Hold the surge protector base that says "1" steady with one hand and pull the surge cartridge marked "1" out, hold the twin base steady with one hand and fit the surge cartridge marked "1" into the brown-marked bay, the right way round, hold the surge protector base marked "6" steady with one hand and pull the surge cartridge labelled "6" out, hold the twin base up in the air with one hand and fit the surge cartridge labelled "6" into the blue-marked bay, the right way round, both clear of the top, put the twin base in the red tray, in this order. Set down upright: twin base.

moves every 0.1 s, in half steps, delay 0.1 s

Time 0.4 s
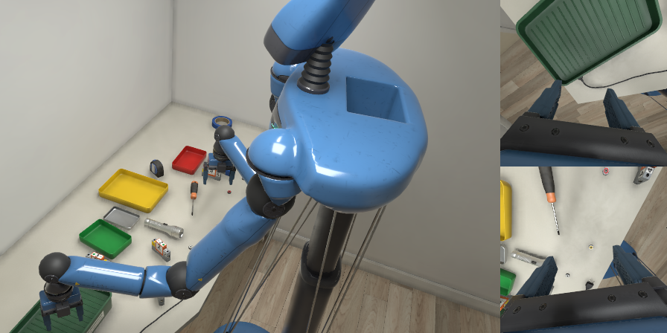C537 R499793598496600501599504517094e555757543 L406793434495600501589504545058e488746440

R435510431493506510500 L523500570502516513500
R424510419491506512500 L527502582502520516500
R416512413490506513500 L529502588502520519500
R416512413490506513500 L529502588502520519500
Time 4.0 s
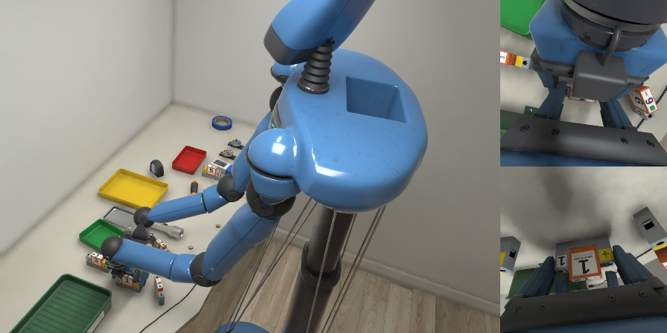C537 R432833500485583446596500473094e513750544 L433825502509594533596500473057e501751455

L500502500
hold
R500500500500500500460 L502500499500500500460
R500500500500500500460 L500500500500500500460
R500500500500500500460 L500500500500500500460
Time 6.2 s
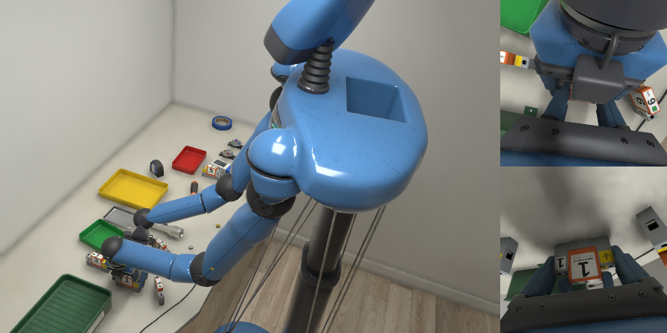C537 R432833499485582445596500474089e512750544 L433825502508594533596501473045e501751455

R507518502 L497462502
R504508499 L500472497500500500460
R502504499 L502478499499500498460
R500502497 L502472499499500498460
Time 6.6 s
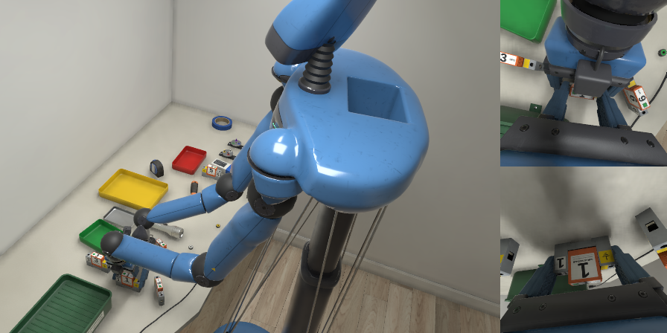C537 R432833500485583446596500473089e512750544 L433819502508594533596501473044e502752455

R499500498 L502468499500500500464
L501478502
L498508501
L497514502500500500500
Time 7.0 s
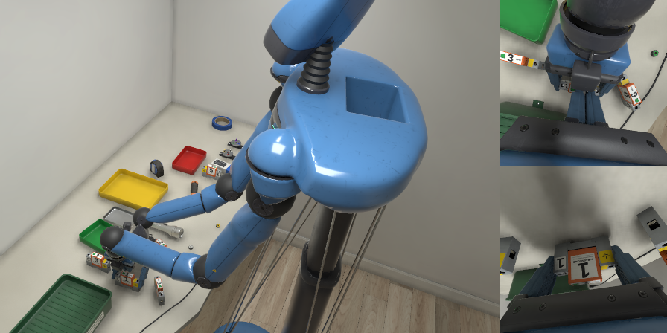C537 R432833500485582445596500473089e512750544 L433815501509594533596500473001e503752454

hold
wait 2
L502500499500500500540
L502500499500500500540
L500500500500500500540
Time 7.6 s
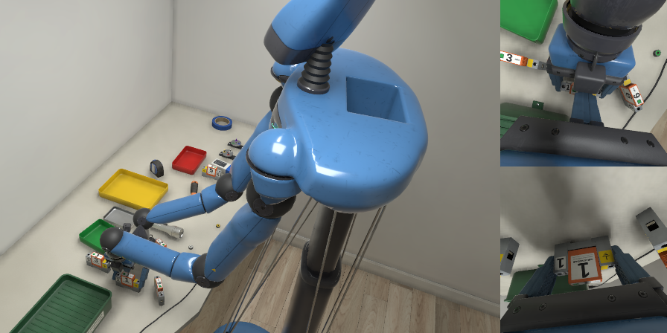C537 R432833499485583446596500473089e512750544 L433816501509594532596500473000e502752454

L500500500500500500540
L500500500500500500540
L501500502500500500540
L501500502500500500535
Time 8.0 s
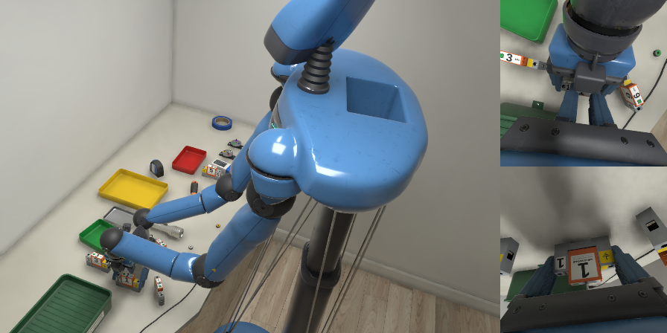C537 R432833499485583446596500473089e512750544 L433816501509594532596500473036e502752454

hold
hold
hold
L500506500
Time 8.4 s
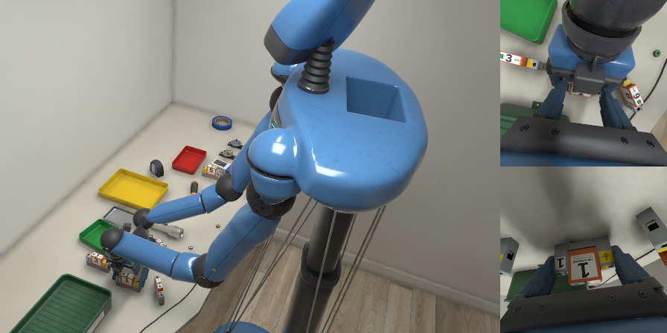C537 R432833499485583446596500473089e512750544 L433816502509594532596500473057e502752455

L500514500
L500526500
L501538502
L501536502
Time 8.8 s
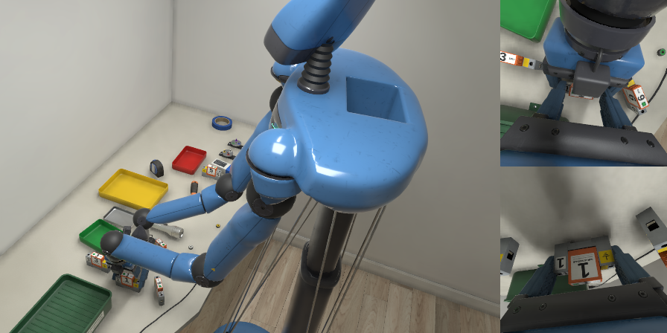C537 R432833499485583446596500473089e512750544 L433822502509594532596500473057e501751455

L498524501
L498512501
L502504499
hold
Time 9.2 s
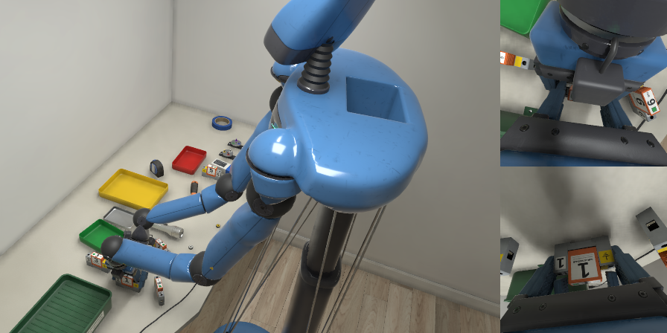C537 R432833499485583446596500473089e512750544 L433826502509594532596500473057e501751455

L500500500
L500500500500500500460
L500500500500500500460
L500500500500500500460
hold
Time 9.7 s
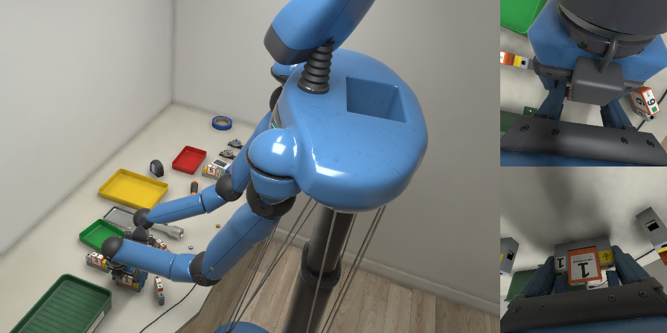C537 R432833499485583446596500473089e512750544 L433826502509594533596500474046e500751455

L502500499500500500460
L502500499500500500490
L502500499500500500490
L502500499500500500490
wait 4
L500498500
R501502502 L500496500
R501504502 L500494500
R504506502 L498490501
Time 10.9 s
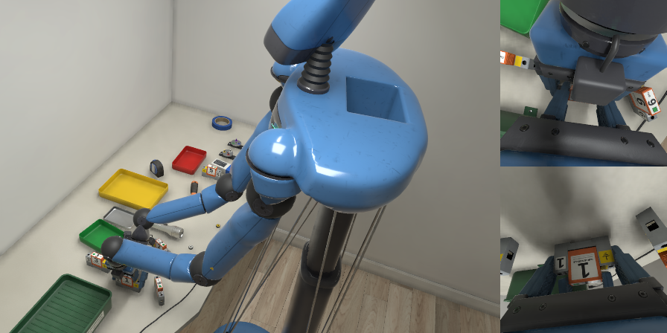C537 R432833499485583446596500474089e512750544 L433826502508594533596500474045e501751455

R504508502 L498486501
R504512502 L497484502
R507514502 L497482502
R507516502 L497478502
